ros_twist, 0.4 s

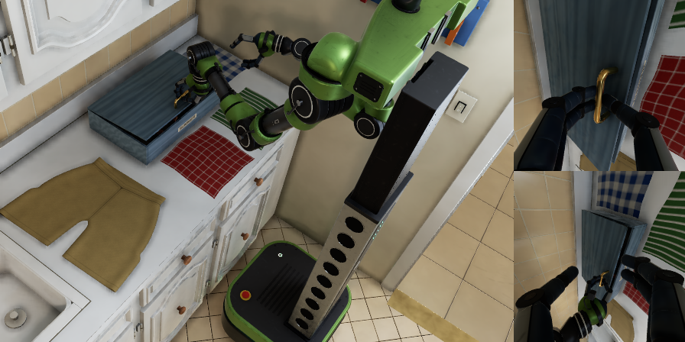R 567 -169 293, 69 26 -67, -63 -23 -74, 61, tips 0 -39 146, 12 39 147, -12 39 147. L 651 37 168, 55 2 -84, -84 -4 -55, 3, tips 0 11 145, 12 -9 146, -12 -10 146. Base. Camera -259 1169 1539, 28 -58 -77, -79 -59 15

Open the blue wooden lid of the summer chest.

right_twist: {linear: {x: 0.000, y: 0.000, z: 0.000}, angular: {x: 0.00, y: 0.00, z: 0.00}}
right_gripper: {position: 0.060}
right_thumb: {thumb_x: 0.000, thumb_y: 0.000, thumb_z: 0.000}
right_index: {index_x: 0.000, index_y: 0.000, index_z: 0.000}
right_middle: {middle_x: 0.000, middle_y: 0.000, middle_z: 0.000}
left_twist: {linear: {x: 0.007, y: 0.000, z: 0.022}, angular: {x: 0.00, y: -0.01, z: 0.00}}
left_gripper: {position: 0.000}
left_thumb: {thumb_x: 0.000, thumb_y: 0.000, thumb_z: 0.000}
left_index: {index_x: 0.000, index_y: 0.000, index_z: 0.000}
left_middle: {middle_x: 0.000, middle_y: 0.000, middle_z: 0.000}
cmd_vel: {linear: {x: 0.000, y: 0.000}, angular: {z: 0.000}}
